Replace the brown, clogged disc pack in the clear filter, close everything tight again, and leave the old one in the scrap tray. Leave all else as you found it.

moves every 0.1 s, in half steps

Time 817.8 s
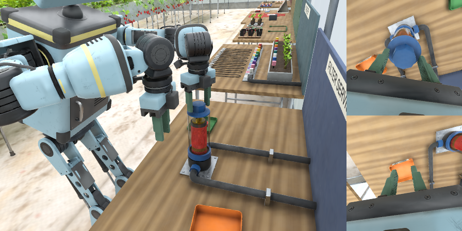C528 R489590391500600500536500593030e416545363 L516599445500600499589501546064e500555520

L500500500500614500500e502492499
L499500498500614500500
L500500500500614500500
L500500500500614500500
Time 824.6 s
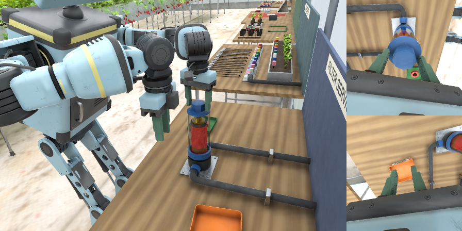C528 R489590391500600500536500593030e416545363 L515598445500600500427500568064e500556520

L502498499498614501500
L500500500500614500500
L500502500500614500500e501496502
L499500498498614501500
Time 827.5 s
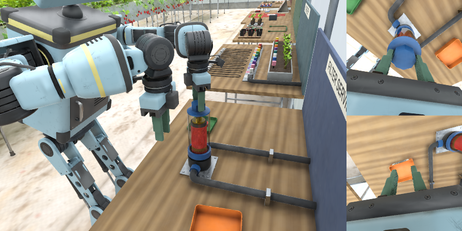C528 R489590391500600500536500593030e416545364 L515598445500600500530500405048e500553520

L500498500502392499500
L500498497502386499500
L500498497502386499500e499500498
L500498497500386500500
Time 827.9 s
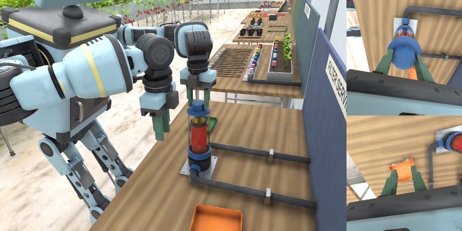C528 R489590391500600500536500593030e416545363 L515598445500600500591500459048e501552520

L500498497500386500500
L502498499500386500500e499498498
L502498499502386499500
L503498497502386499500
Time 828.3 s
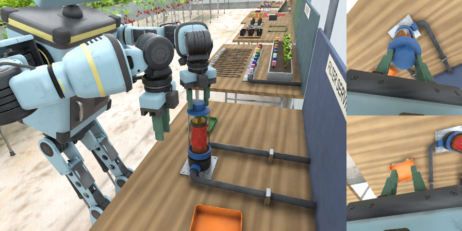C528 R489590391500600500536500593030e416545363 L515598445499600500591501542048e500553520

L503498497500386497500e502500499
L503498497500386497500
L503498497500386497500
L503498497502386496500e499498498
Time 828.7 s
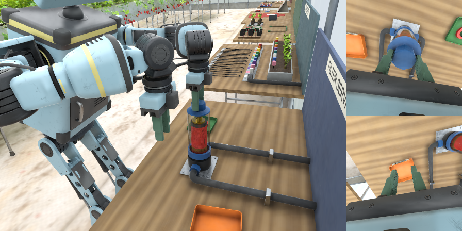C528 R489590391500600500536500593030e416545363 L515598445499600499528501596048e501554521

L503498497503386497500
L504496499503386497500
L504494499503386497500e497494497
L503494500503386497500
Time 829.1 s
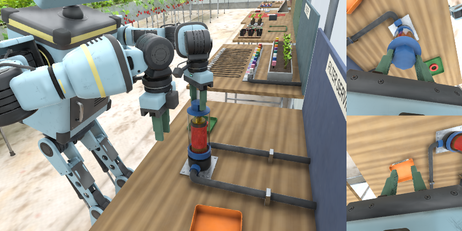C528 R489590391500600500536500593030e416545363 L515598445500600499447501585048e501554521

L503492500503386500500
L503490500503384500500
L503488500503388500500e496492493
L502488499503424500500e496488498
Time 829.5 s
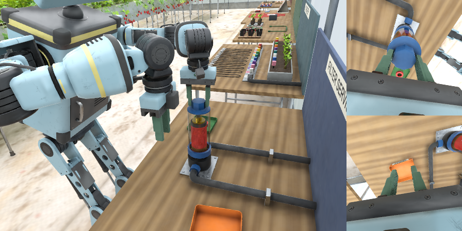C528 R489590391500600500536500593030e416545363 L516596445500600500402500519048e500554520

L500496500500470500500
hold
hold
L500482500500504500500
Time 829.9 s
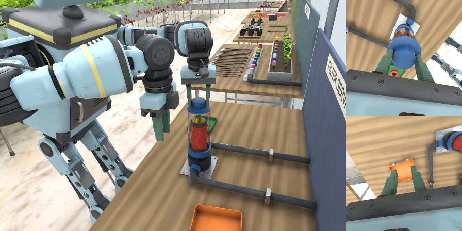C528 R489590391500600500536500593030e416545363 L516596445500600500401500513048e500553520

R501500502500502500500 L499462498500506500500
R504500507500518500500 L499432498499510498500
R509502516500540500500 L500408500499514498500
R515502530500566500500 L501392502500516500500e486434486
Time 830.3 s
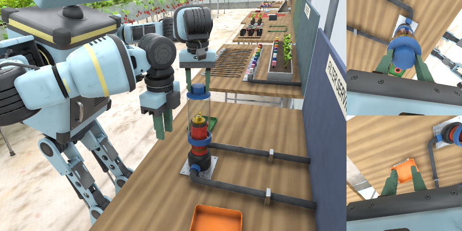C528 R490591393500600500555500584030e418545364 L515580445500600500402500521048e499546519

R518504537500586500500 L500392500500518500500e480418486
R521504540500594500500 L500392500500518500500e473410486
R521506540500598500500 L504396502500518500500e467422483
R522504542500598500500 L515410508499522498500e471442485
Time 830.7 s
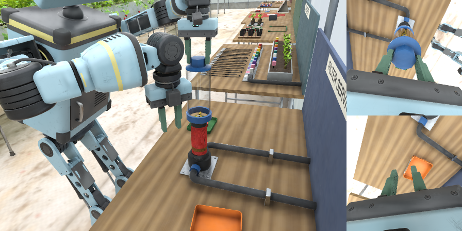C528 R494592402500600500596500528030e424545368 L516557445500600500406500535048e494529515

R522504542500598500500 L531434521499524498500
R522504542500600500500 L556462539500530500500
R522506542500600500500e529492522 L578490555500536500500
R522504542500600500500e528488524 L587512563500540500500
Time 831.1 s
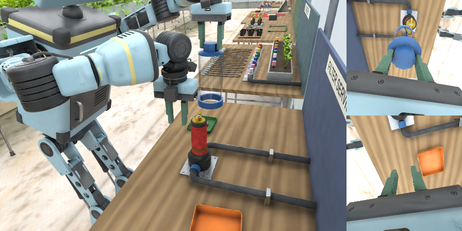C528 R499593411500600500590500456030e430543373 L529551454500600500418500557048e492524516

R523502543499598498500 L588530564500540500500
R520502543500598500500 L579554556500536500500
R521504540500600500500 L566578547500532500500
R521506540500600500500 L552594537500526500500
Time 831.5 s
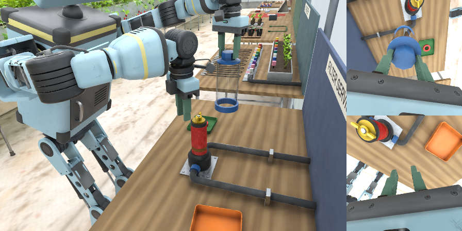C528 R503593420500600500536500407030e437542379 L545564466500600500435500576048e498531522

R522504542500598500500 L541600530500520500500
R522504542500598500500 L537604529500516500500e524552532
R520504543500598500500e526488531 L536604527500516500500e518550524
R519504541500600500500 L536604527500518500500e513552515
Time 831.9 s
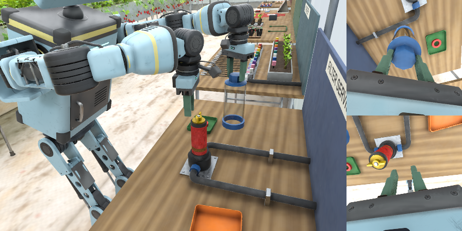C528 R508594429499600500464500407030e443541385 L554587472500600500446500584048e503543529

R522502542499600498500 L535602526502518499500e506552508
R522504542500598500500 L528602521502512499500
R521504540500598500500 L520594514500508500500
R521504540500598500500 L509568508
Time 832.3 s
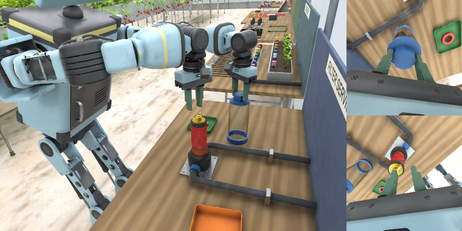C528 R513595438500600500410500456030e448539393 L560609476500600500453500588048e504554530

R519504539500594500500 L501544502500502500500
R516502531500576500500 L500530500
R511502522500552500500 L498524501
R505502512500528500500 L500512500
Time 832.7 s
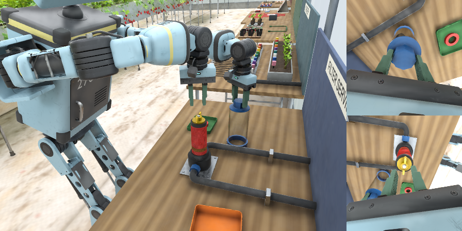C528 R516596445500600500400500504030e452539400 L560614476500600500454500589048e504558530

hold
L499508498
hold
hold
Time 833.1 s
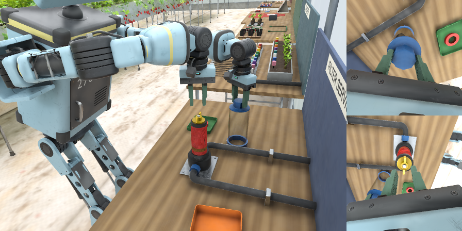C528 R515596445500600500400500506030e452539400 L560614476500600500454500589048e504558530

L499510498500500500536
hold
hold
hold
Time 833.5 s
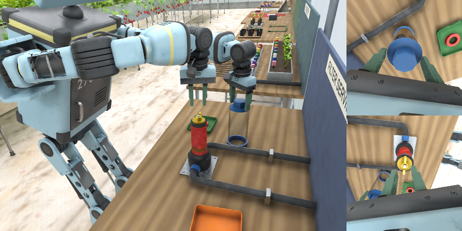C528 R516596445500600500400500506030e452539400 L560616476500600500454500589084e504559530

hold
hold
R500504500 L501498502
R503514503 L501484502
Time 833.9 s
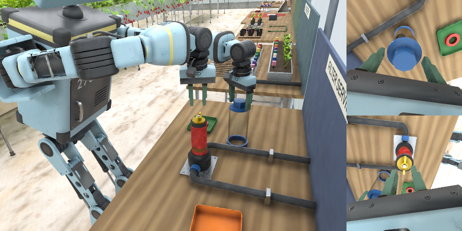C528 R516596445500600500400500505030e452539400 L560615476500600500454500589084e504559530

R504528507 L500464500
R502548512 L500440500500502500500
R503562513500502500500 L497426503500510500500
R502554509 L486438517500534500500
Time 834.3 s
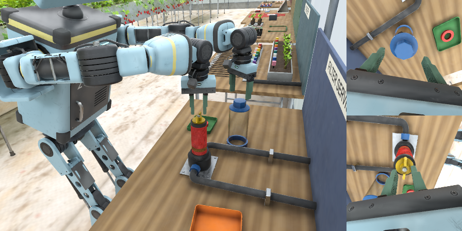C528 R516607447500600500400500506030e453544401 L559602476501600500460500591084e505553531

R501538502500492500500 L475462532500562503500
R500518500500452500500 L466482547500586503500e516492584
R500504500500408500500 L459494553500600500500e513496593
R500498500502388499500 L456500556500606500500e508502593
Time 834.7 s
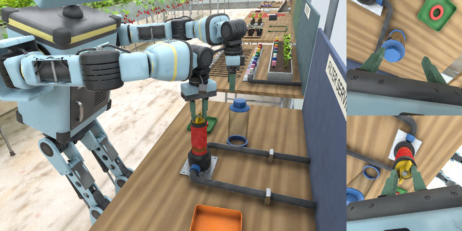C528 R516610447499600500408500461031e454547402 L551598487501600500524500597084e508551549

R500500500502384499500 L456502556500608503500e502506582
R503502497499384498500 L456502556500606503500e498506578
R502502499500384500497 L457500555500606503500e494504573
R500502500500384500500 L457502555501608502500e491504570
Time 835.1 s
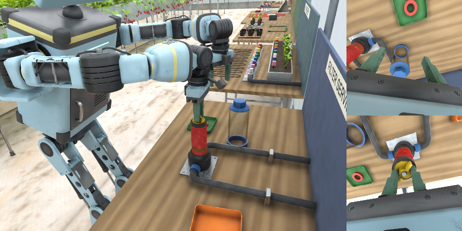C528 R516610447500600500470500405028e454548401 L541598499500600500587500549084e507552566

R500500500500390500500 L457500555500608500500e487502568
R500500500500430500500 L457500555500604503500e485502565
L460500552500596503500
R500500500 L470502539501574502500
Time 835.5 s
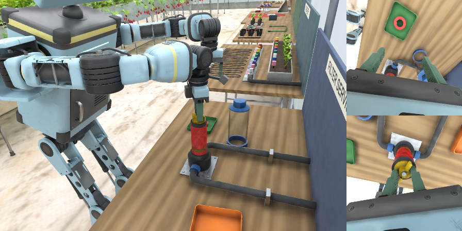C528 R516611447500600500511500401028e454549401 L533598510500600500597500478084e504553581

R500498500500500500503 L481500524500550500500
L491500511500526500500
hold
hold
hold
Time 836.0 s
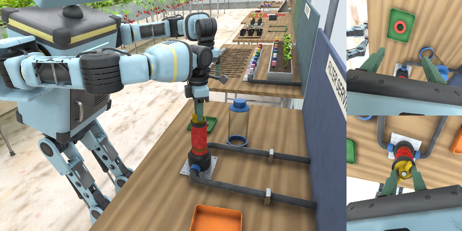C528 R516610447500600500511500401031e454549401 L531598512500600500592500462084e503553584

hold
R500500500500500500540
R500500500500500500540
R500500500500500500536
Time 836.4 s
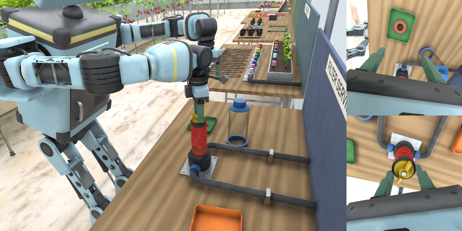C528 R516610447500600500511500401057e454549401 L531598512500600500592500462084e503553584

hold
hold
hold
R499500508
R498500523
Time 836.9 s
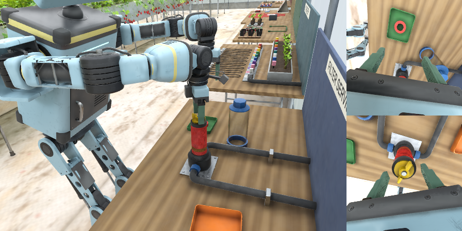C528 R516610448500600500511500401072e454549402 L531598512500600500592500462084e503553584

R508500535500494500500
R531500540500484500500
R530500545500476500500
R504500554500472500500
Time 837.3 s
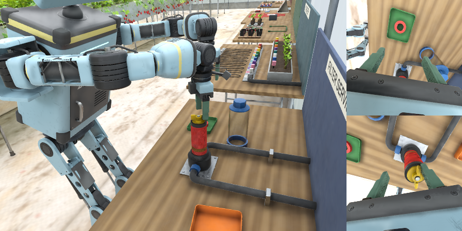C528 R520610456500600500522500402072e458550411 L531598512500600500592500462084e503553584

R468498546502472499500
R438498526502472499500
R428498492500472500500
R437498462500472500500
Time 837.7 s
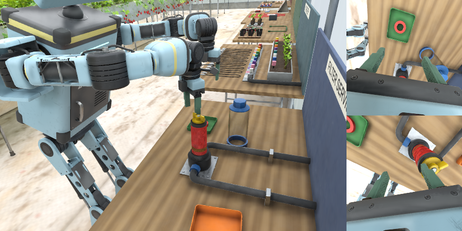C528 R510610461500600500542500409072e456549405 L531598512500600500592500462084e503553584

R462498443500474500500
R496500436501474502500
R528500453500474503500
R551500480498474501500
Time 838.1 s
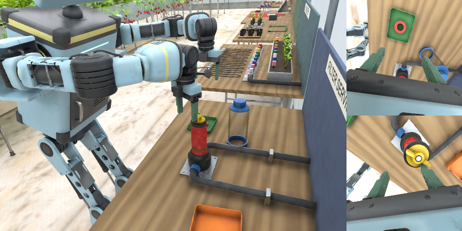C528 R507610450500600501560500420071e451549396 L531598512500600500592500462084e503553584

R553500516500474500500
R536500543500474500500
R505498553499472498500
R472498547499472498500
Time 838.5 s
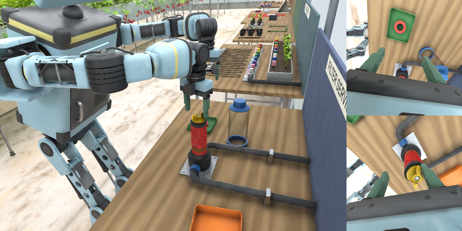C528 R514610457500600500575500434072e456550406 L531598512500600500592500462084e503553584

R449498520500472500500
R435498485500472500500e473488447
R444498453500474500500
R469498429501474502500
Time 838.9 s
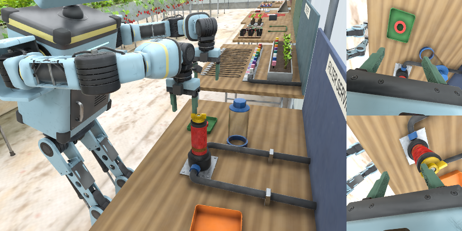C528 R503609455501600500587499451072e451548396 L531598512500600500592500462084e503553584

R500500429501474502500
R531500447500474500500
R549500480498474501500
R553500516498474501500
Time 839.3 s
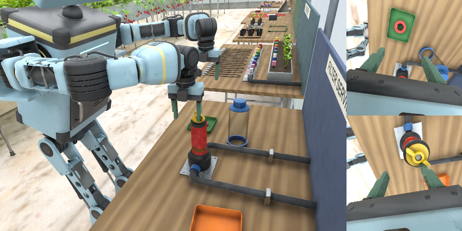C528 R507609444500600500595500470071e449549393 L531598512500600500592500462084e503553584

R533500543500472500500
R505498556500472500500
R475498548500472500500
R451498523502472499500
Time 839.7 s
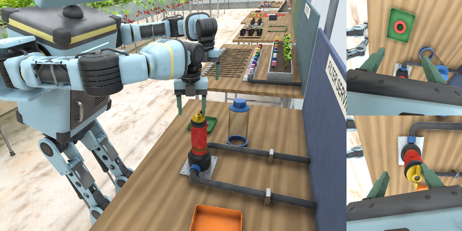C528 R509609454500600500600500490072e453549400 L531598512500600500592500462084e503553584

R447498484502474499500
R456498448500474500500
R482498429498474501500
R515500425498474501500
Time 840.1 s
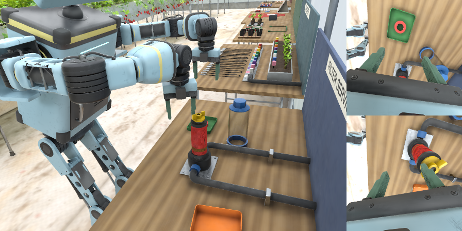C528 R501608446500600500599500511072e447549389 L531598512500600500592500462084e503553584

R540500442500474500500
R556500476501472502500
R551500514500472500500
R530500545500472500500
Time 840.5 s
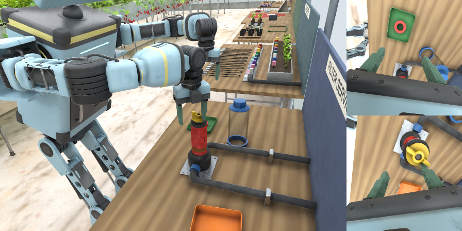C528 R511608439500600500595500531072e449550393 L531598512500600500592500462084e503553584

R520498549500472500500
R526498533500470500500
R524500516499454498500
R512502505499426498500
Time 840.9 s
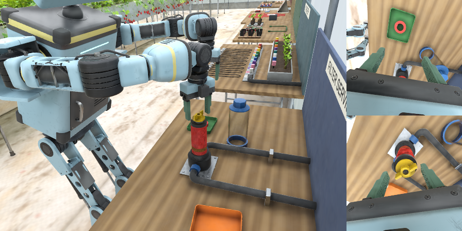C528 R516608447500600500583500555072e454550401 L531598512500600500592500462084e503553584

R503500500500428500500
R499500498500462500500
hold
hold
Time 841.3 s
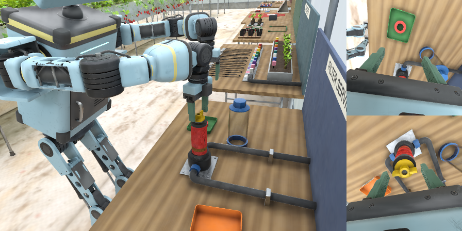C528 R516608447500600500561500579072e454551401 L531598512500600500592500462084e503553584

hold
R500500500500500500474
hold
hold
hold
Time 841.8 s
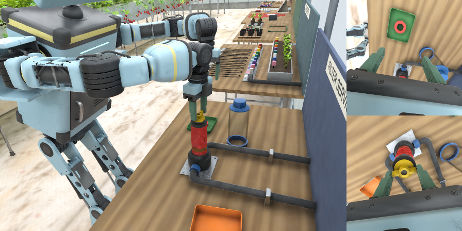C528 R516608447500600500561500579053e454551401 L531598512500600500592500462084e503553584

hold
R500500500500500500492
R501500502 L498504494499504498500
R500502506500502500500 L493512485498514494500
R500494506 L486522468496530485500
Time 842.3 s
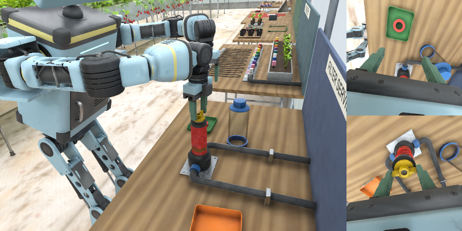C528 R516608447500600499562500579053e454551401 L530600510504600499589496455084e503554584

R500478506 L479534450493546477500
R497462503503502500500 L471542438494556471500e506514482
R495450494502508499500e492468491 L469546432496560467500
R484458472500522500500 L469544429499560464500
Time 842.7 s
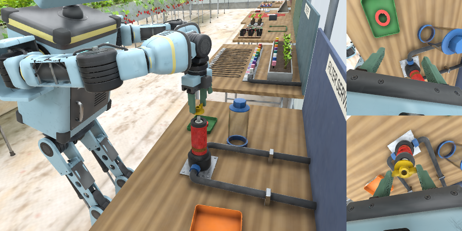C528 R515600447501600500565500576053e453547400 L524609496524597489560477423084e504557580

R473478447500538500500 L469544429500560463500
R462500424501554502500 L468546428500558463500
R457504408500566500500 L468544428503558461500
R450510401500572500500 L468544428506556458500
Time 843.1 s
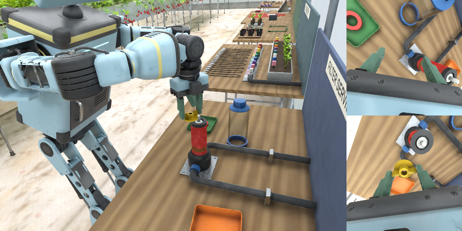C528 R507599429501600500591499542053e445545387 L517619481543587477513468406084e506563571

R449516399500576500500 L468542428508554457500
R451530405501582502500e436508436 L466542429509554455500
R456550414498590501500e442514447 L466542429511552454500
R465572430498592501500e454528461 L466542429513548453500e497522422
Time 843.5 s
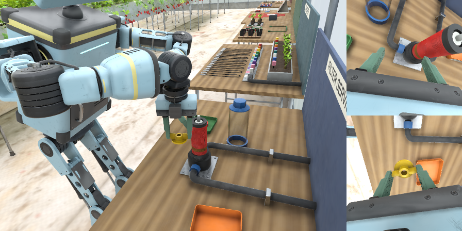C528 R497608409500600500598500479053e431547373 L509629465558572463466480408084e507569557

R473592447500588500500e466540472 L468540431513544453500e493520417
R482600463500584500500 L474530441511536460500
R489612478498578501500 L479526460510526471500
R497608490499572498500 L491510476504514481500
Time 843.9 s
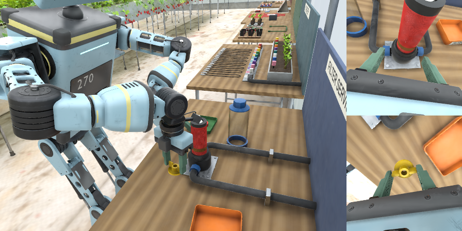C528 R494630402499600500568500427053e426557369 L504635454566558453442499419084e505572542

R499612498499568498500 L496506493
R499610498499564498500
R500606497499560498500
R500588500499550498500 L500500500
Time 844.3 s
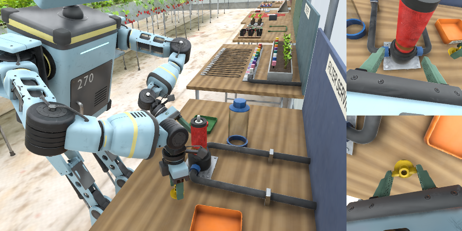C528 R494654402500600500527500404053e428569372 L504635453567557452442500419084e504573540

R500564500500534500500e507528515
R500542500500518500500
R500530500
R500520500
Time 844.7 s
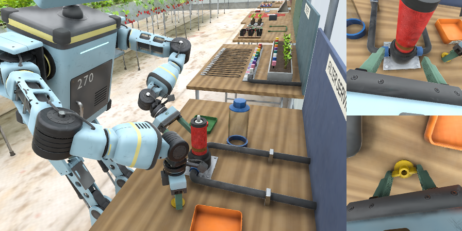C528 R494662402500600500515500401053e429574374 L504635453567557452442500419084e504573540

R500510500
hold
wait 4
L504500499
hold
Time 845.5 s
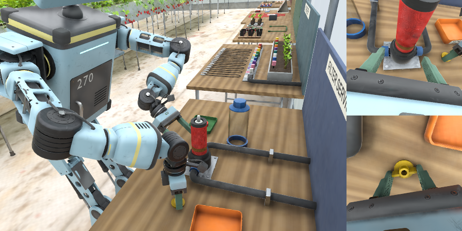C528 R494662402500600500515500401053e429574375 L504635453567557452442500419084e504573540

hold
hold
R500510500500500500517
hold
hold
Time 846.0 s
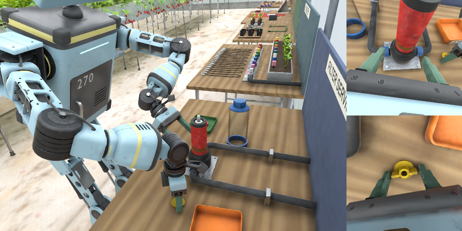C528 R494663402499600500515500401070e429575375 L504635453567557452442500419084e504573540

hold
R500490500 L503498497
R500480500 L511500491
R500460500 L526500481
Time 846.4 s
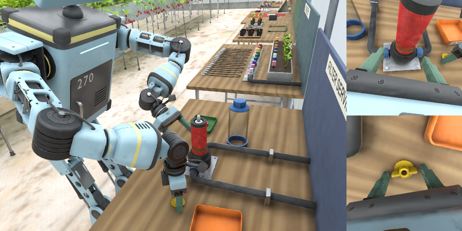C528 R494661402500600500515500401070e429574374 L505635452567557452442500419084e504573540

R500436500 L542500470
R500420500 L548500464
R498416501 L544500465
R498430501 L536500475
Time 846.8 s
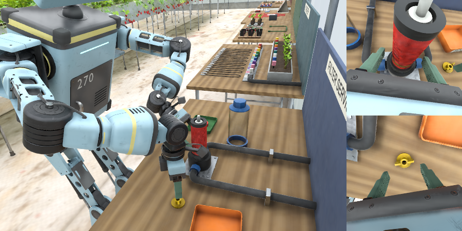C528 R494645402500600500515500401070e427566371 L515635445567557452442500419084e504572537

R500450500 L527498482
R500474500 L517500489
hold
hold
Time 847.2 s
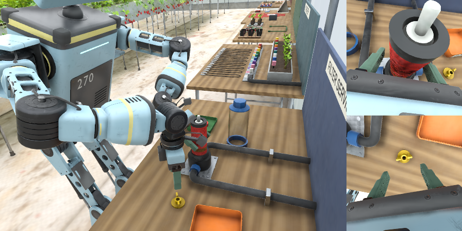C528 R494638402500600500516500401070e426563370 L519635443567557452442500419084e504571536

hold
L500500500
hold
L497502500
R500500500
hold
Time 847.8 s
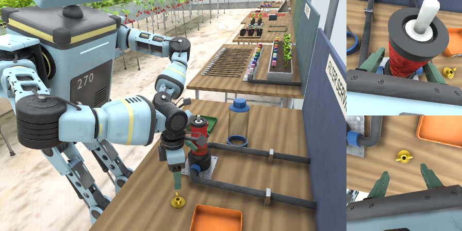C528 R494638402500600500515500401070e426563370 L518635442567557452442500419084e504572536

hold
R500500500500500500514 L500500500500502500460
L500500500500502500460
L501500502500500500460
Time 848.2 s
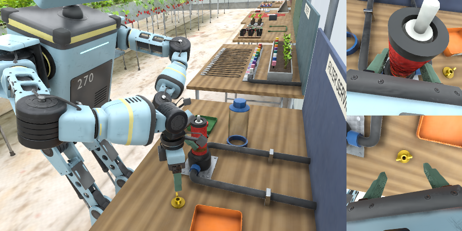C528 R494638402500600500515500401084e426563370 L518635443566557452441500419060e504571536

L500500500500500500460
L500500500500500500490
L500500500500500500490
L500496500500500500490
L500488500
